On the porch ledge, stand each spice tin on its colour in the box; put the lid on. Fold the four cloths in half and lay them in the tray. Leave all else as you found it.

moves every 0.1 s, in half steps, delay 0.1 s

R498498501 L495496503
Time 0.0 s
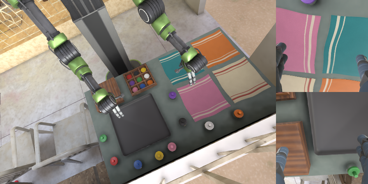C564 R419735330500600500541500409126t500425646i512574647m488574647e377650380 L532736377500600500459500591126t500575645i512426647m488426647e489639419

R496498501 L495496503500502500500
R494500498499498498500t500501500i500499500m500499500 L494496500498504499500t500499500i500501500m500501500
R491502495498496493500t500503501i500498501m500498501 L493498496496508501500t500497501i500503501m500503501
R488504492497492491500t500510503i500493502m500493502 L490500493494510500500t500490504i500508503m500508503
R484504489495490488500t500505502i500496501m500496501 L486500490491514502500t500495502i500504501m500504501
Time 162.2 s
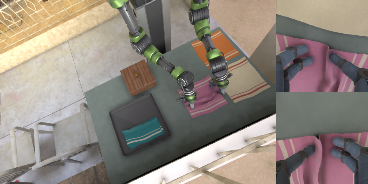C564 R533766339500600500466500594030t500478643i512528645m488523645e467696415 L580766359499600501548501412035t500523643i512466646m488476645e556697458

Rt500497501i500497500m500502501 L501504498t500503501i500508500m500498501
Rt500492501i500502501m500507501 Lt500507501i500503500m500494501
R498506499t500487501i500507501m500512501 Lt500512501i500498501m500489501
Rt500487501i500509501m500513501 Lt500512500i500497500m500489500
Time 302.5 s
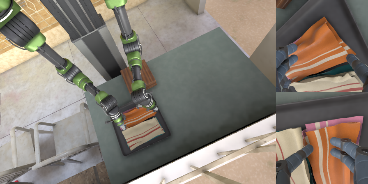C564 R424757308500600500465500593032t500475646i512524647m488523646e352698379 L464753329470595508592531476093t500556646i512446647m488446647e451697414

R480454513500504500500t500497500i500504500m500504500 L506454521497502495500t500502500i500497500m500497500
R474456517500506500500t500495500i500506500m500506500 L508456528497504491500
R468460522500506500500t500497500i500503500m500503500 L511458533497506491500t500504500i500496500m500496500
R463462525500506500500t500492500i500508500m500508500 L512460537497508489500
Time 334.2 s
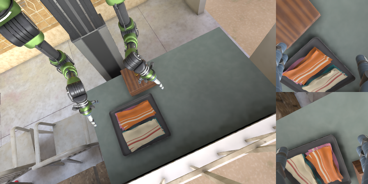C564 R388724317500600500491500600126t500425646i512574647m488574647e335696399 L476722358500600500591500458126t500575645i512426647m488426647e446697444

done
